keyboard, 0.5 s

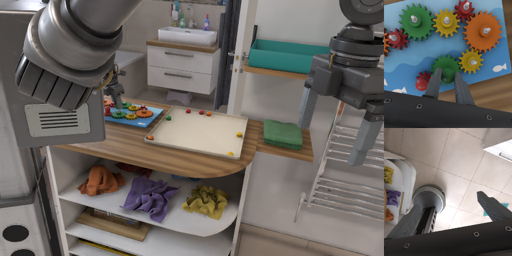R 231 204 400, 0 100 0, 28 0 -96, 110. L -323 544 1280, 17 97 17, 72 0 -69, 25. Base. Camera 619, 3 45 89, 100 -6 0

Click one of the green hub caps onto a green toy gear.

L> a1 f2 w1 x13
